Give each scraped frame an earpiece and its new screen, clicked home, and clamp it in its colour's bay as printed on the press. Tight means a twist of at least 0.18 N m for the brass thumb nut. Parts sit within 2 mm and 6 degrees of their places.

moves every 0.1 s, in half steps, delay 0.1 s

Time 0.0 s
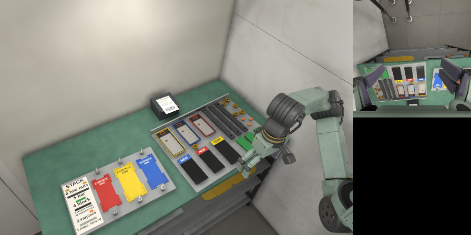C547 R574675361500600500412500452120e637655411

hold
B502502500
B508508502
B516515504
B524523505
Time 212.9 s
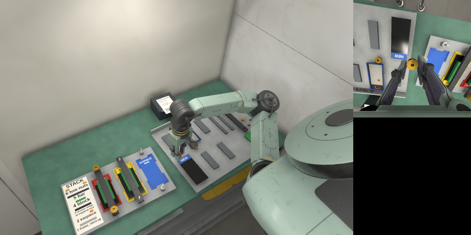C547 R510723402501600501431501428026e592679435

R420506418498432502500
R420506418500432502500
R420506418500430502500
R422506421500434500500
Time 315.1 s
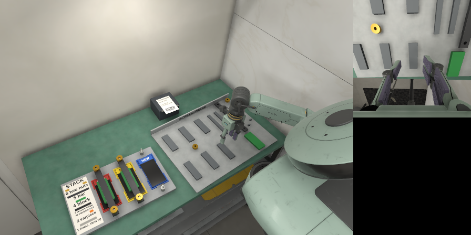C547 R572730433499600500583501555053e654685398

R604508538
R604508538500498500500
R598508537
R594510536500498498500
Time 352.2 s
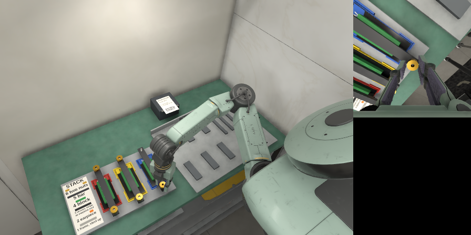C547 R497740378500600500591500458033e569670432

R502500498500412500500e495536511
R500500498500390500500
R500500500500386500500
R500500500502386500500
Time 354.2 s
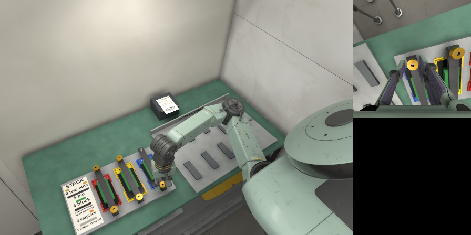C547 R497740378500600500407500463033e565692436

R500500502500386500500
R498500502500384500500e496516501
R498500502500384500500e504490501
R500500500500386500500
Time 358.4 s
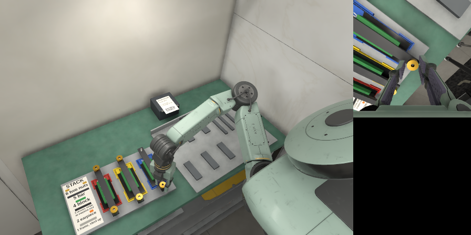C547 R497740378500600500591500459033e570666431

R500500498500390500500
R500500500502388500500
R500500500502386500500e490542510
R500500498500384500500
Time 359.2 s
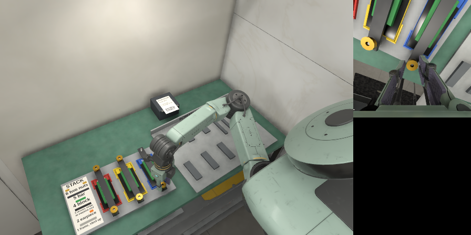C547 R497740378500600500543500590033e567682435

R500502500502384500500
R502500500500384500500
R500500500500386500500
R500500500500384500500
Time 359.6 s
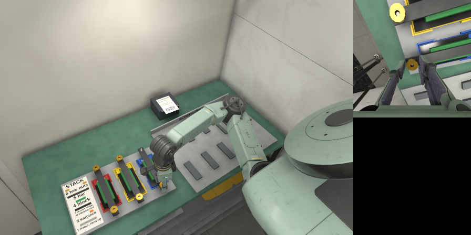C547 R497740378500600500463500593033e566689436

R500500500500386500500e496506499
R502500502500384500500e502490498
R502500502500386500500
R500500502500388500500e496508499
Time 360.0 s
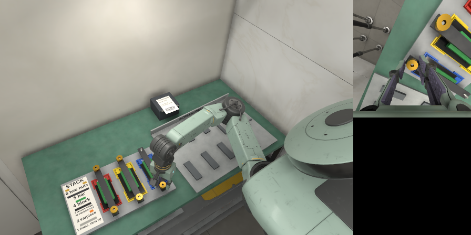C547 R497740378500600500406500534033e565691436

R500500500500384500500e502494500
R500500500500386500500
R500500500502386500500
R498500502500386502500e502502500
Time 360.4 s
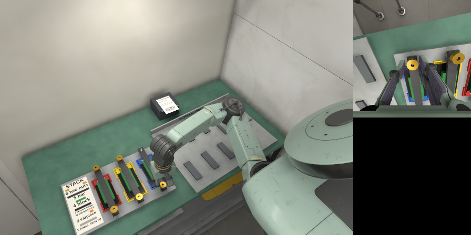C547 R497740378501600500412500453033e565692436

R500500500500384502500e506488499
R500500500500386500500
R500500500502384500500
R498500502500394500491
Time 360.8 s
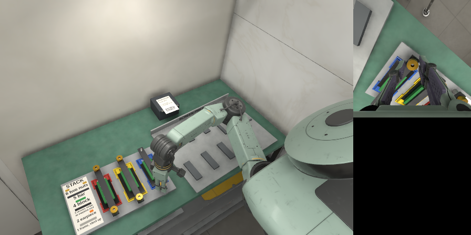C547 R497740378500600500475500403033e565692436

R500500500500430500500
R500500500500472500500
hold
hold
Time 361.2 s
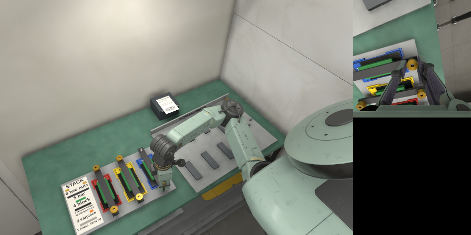C547 R497740378500600500526500404026e564696437

R500500500500546500500
R500500500500592500500
R500500500500616500500
R500500502500618500500
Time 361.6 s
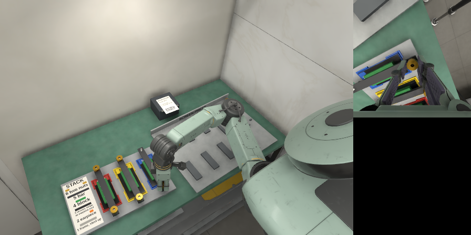C547 R497740378500600500496500400026e565693437

R500500502500614500500
R500500502500616500500
R500500500500614500500
R500500500500614500500
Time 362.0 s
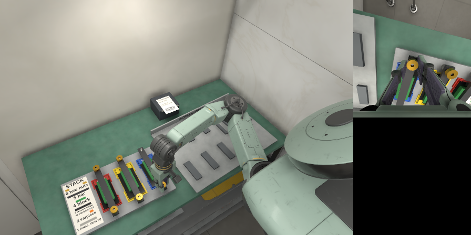C547 R497740378500600500423500437026e566687436

R500500502500616500500
R500500502500618500500
R500500502500616500500
R500500502500614500500
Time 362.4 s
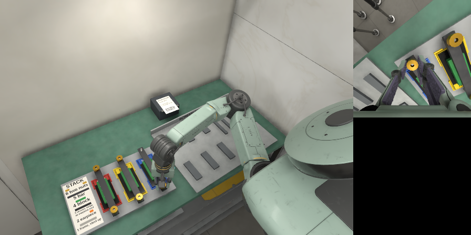C547 R497740378500600500401500514026e568680435

R500500502500614498500
R500500502500614498500
R500500500500616500500e501490496
R500500502500618500500e502500500
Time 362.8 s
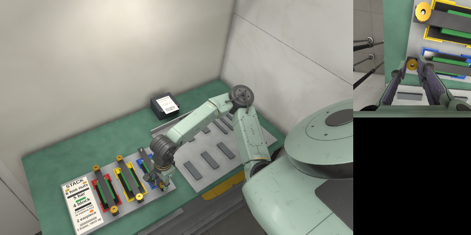C547 R497740378500600500443500582026e569671433

R500500502500616500500e500506502
R500500502500614500500e498498498
R500500502500616500500e501486494
R500500500500616498500e498498500
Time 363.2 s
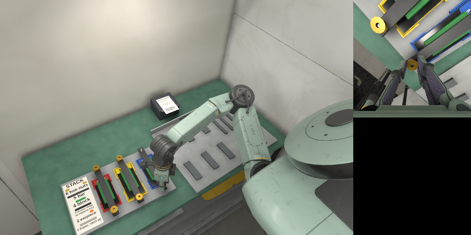C547 R497740378500600500523500597026e569672433

R500500500500618498500e498498500
R500500500500616500500e500504502
R500500500500614500500e500504502
R500500502500616500500
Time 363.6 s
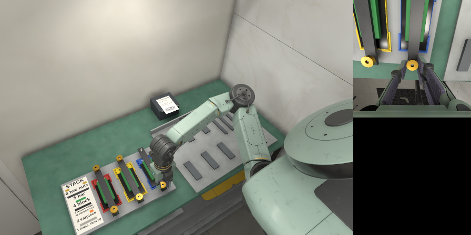C547 R497740378500600500587500549026e569671433

R500500500500616500500e500498500
R500500500500610500507e500502500
R500500500498572500500
R500500500500522500500
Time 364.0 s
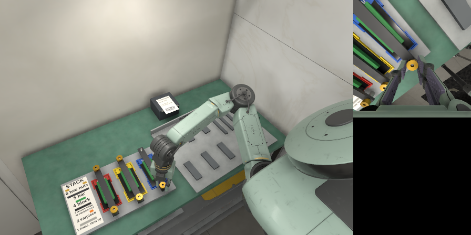C547 R497740378500600500595500470027e569671432

R500500500500460500500
R500502500500414500500
R500500500500392500500
R500500498500388500500e490542510
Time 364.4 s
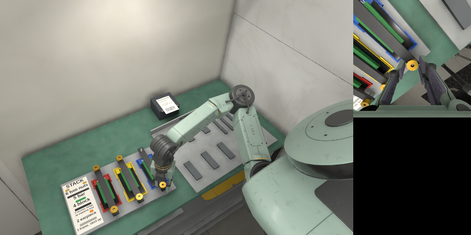C547 R497740378500600500599500488033e569673433

R500500498500384500500
R500502500500388500500
R500500500502386500500
R500500500502384500500
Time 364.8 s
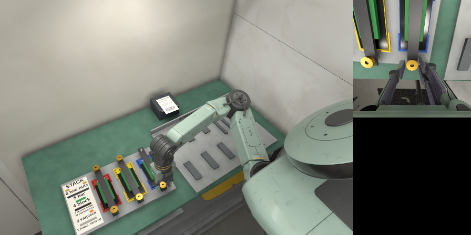C547 R497740378500600500577500564033e567681435

R500500498500384500500e492538506
R500500500500388500500
R500500500500388500500
R502500500500386500500
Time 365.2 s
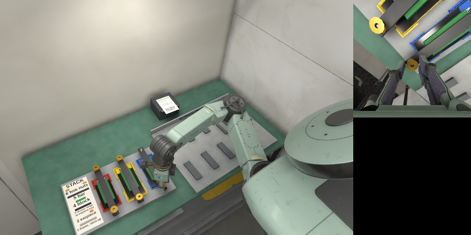C547 R497740378500600500505500600033e566688436

R502500500500384500500
R500500500500386500500e500500500
R500500500500388500500
R500500502500388500500
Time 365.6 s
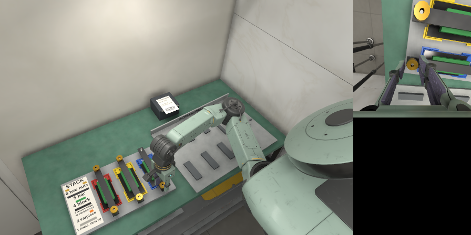C547 R497740378500600500429500570033e565692436

R500500502500386500500e500510502
R500500500500386502500e506484499
R500500500502386502500
R500500500502384500500
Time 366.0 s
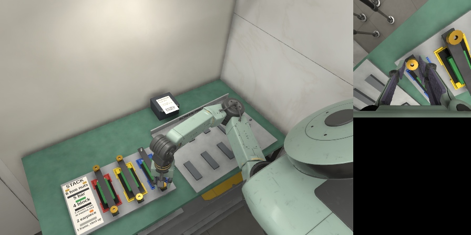C547 R497740378500600500400500497033e565692436

R500500500500384500500e500500500
R500500500500384500500e502486498
R500500502500384500500
R500500502500388500500
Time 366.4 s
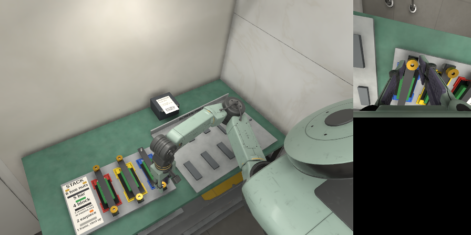C547 R497740378500600500436500423033e565692437

R498500502500386500500e502494500
R498500500502394500491e500480498
R500500500502430500500
R500500500500472500500
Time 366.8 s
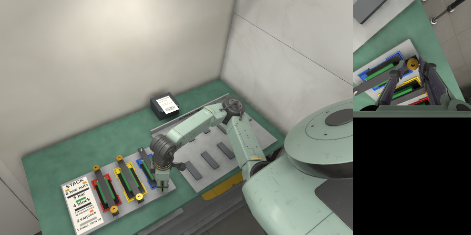C547 R497740378500600500510500401032e565691436

hold
R502500502500500500500
hold
hold
R502500502500544500500
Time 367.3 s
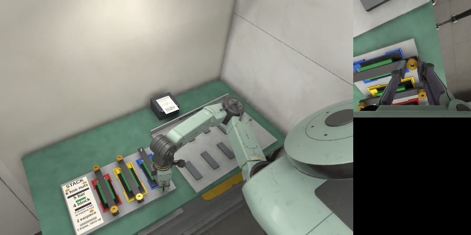C547 R497740378500600500523500403026e565692436

R502500502500588500500
R502500502500610498500
R502500500500612498500
R502500500500612500500
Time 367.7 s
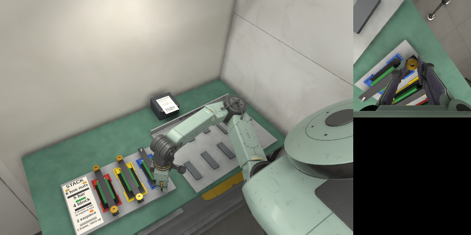C547 R497740378500600500475500403026e566688436

R502500500500610500500
R502500500500608500500
R502500500500608498500
R502500500500610500500
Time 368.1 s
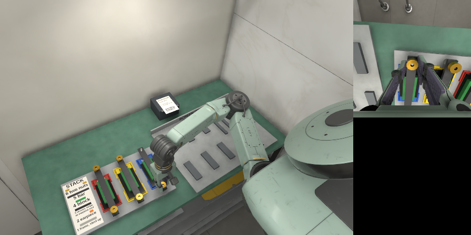C547 R497740378500600500414500450026e568682435

R500500500500608500500
R500500500500608500500
R500500500498608500500
R500500500500608500500e503486497
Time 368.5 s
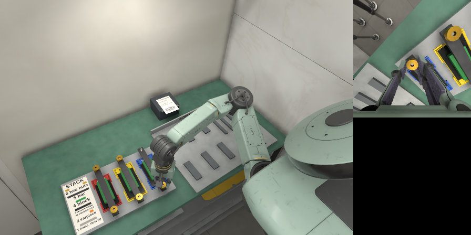C547 R497740378500600500403500526026e569674433

R500500500500608500500e498496498
R498500500500608500500
R498500500500608500500e498504502
R498500500500608500500
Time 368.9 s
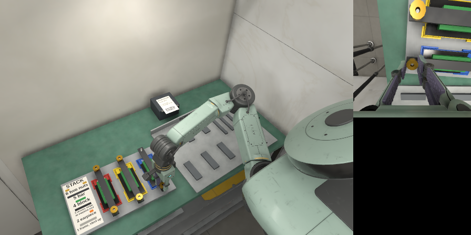C547 R497740378500600500450500587026e569670432

R498500500500608500500e498494498
R498500500500608500500e500506502
R498500502500608500500
R498500502500608500500e499510504
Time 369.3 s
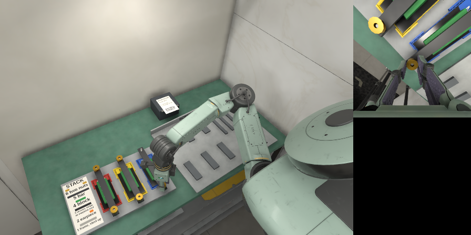C547 R497740378500600500525500597026e569671432

R498500502500600500490e499508504
R498500502500568500490
R498500502500532502490
R500500502500530502500
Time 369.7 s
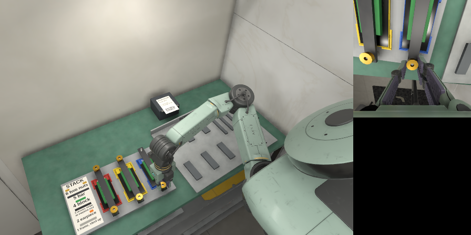C547 R497741378500600500580500561026e569671433

R500500502500546500500e503490497
R500500502502556500500e497512503
R500500502502558500500e497516505
R500500502500558500500
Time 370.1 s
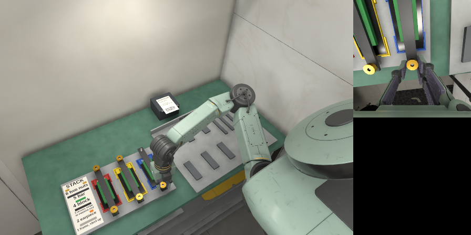C547 R497741378500600500594500535025e569671433

R500500502500560500500
R500500502500560500500
R500500500500556500500
R500500500500536500500
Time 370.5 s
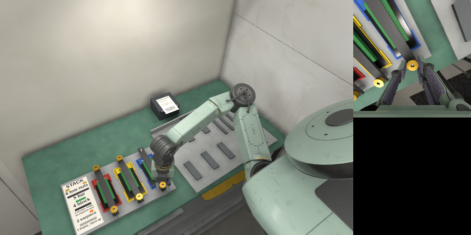C547 R497741378500600500600500494025e569669432

R498500500500514500500
hold
hold
R498500498500502500510
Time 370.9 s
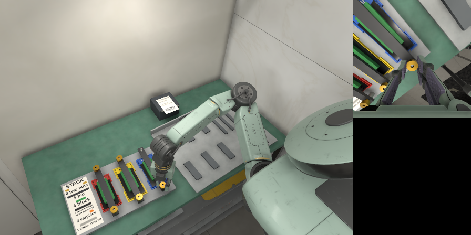C547 R497741378500600500598500478025e570667431

hold
hold
hold
hold
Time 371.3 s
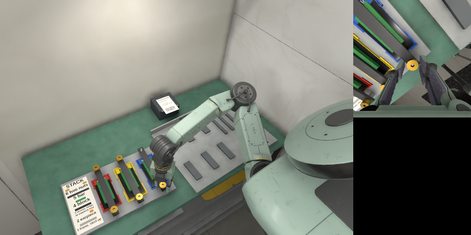C547 R497741378500600501597500478035e569667431

hold
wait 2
R503478505500498500500e506518508
R507458514e518526512
R525462543500494500500e550528515
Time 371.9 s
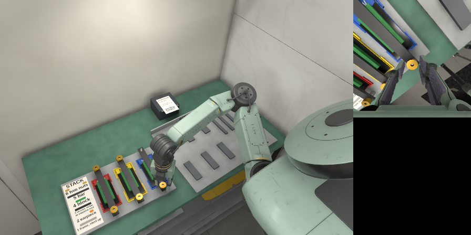C547 R497738379500600500598500478035e570668432

R545480572500488500500e585526513
R557492591500484500500e605528509
R558494595500484500500e604526501
R557492595500486498500e600510492
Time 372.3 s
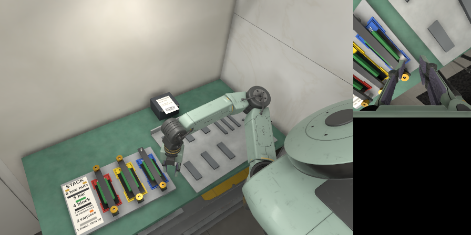C547 R507733394499600500599501487035e585674434

R557492593500486498500e594504484
R558494595500486498500e588512483
R557496593502486500500e578524483
R557496593502486500500e568528482
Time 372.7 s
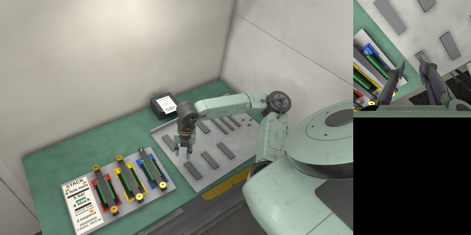C547 R519732413500600499600500497035e606677432

R558494595502484500500
R558496595500484498500
R558498595500484498500
R557498593502486498500
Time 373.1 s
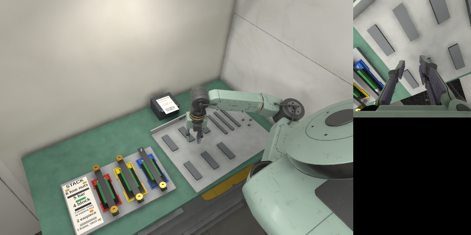C547 R531731433500600499600500508035e620683428

R558498595502486498500
R557500593502486500500e526498483
R555502592502484500500
R558500595502484500500
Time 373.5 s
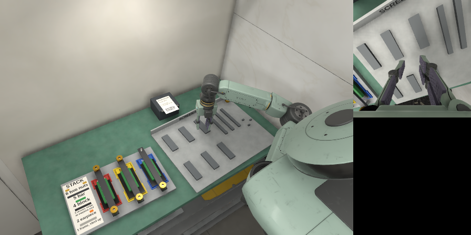C547 R543731453500600499598501519035e627685424

R558502595500486498500
R557504593500486498500
R555506594502484498500
R555506594502484500500
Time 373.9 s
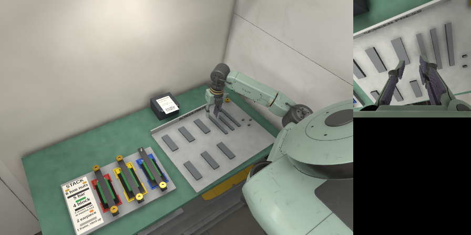C547 R556731473500600499596501529035e629686423

R555506594502486500500
R557506595502486500500
R557506595502484498500
R557508595502484498500
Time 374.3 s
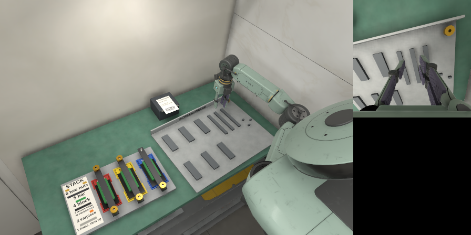C547 R568733492499600499592501539035e627688425

R554508596504486499500
R551506591504486499500
R550508587502486498500
R533516561502490498500
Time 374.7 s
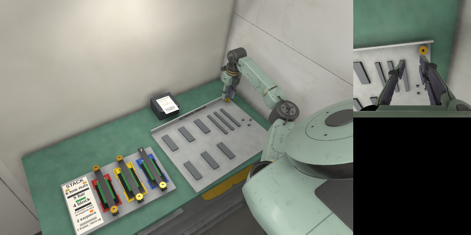C547 R580734512500600499587501549035e617688429

R515524534
R505518515502498498500
hold
hold
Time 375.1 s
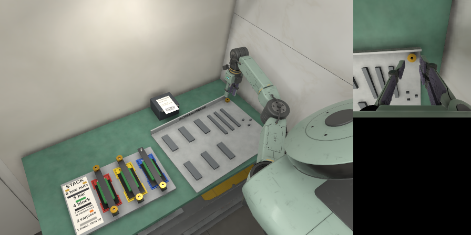C547 R584738518500600499585500552035e609689433

hold
hold
hold
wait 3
R498508500500514500500
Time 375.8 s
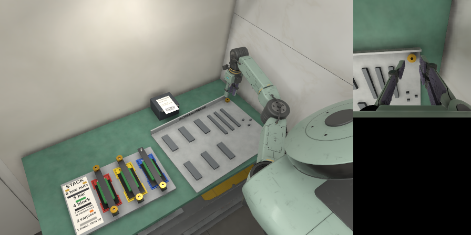C547 R584738518500600500585500552035e610689433

R498516500500528500500
R500520500500536500500
R500520500500534500500
R498526500500524500500
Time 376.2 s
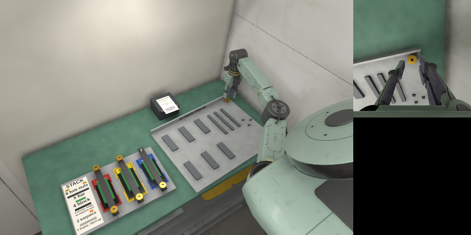C547 R583741518500600500594500534035e610691433

R498534500500512500500
R500534500
R500526500500502500500
R500514500
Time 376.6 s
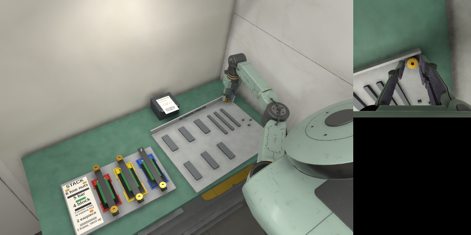C547 R583747518500600500596500526035e611694433

hold
hold
hold
R500500500502500500489
hold
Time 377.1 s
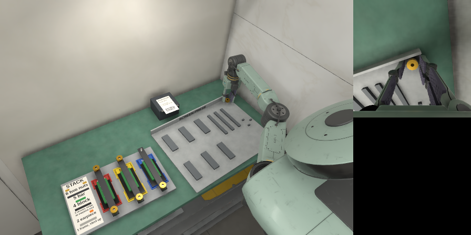C547 R583748518500600500597500526035e611695433

hold
hold
R500500500
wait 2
R500474500
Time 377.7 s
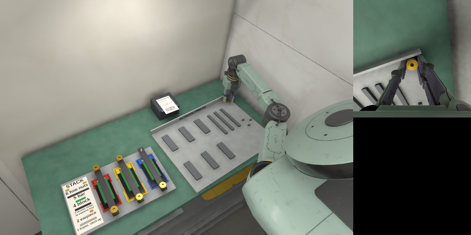C547 R583748518500600500597500526026e612695432

R500448500
R497422497500496500500
R492414492498492500500
R479412483498480500500
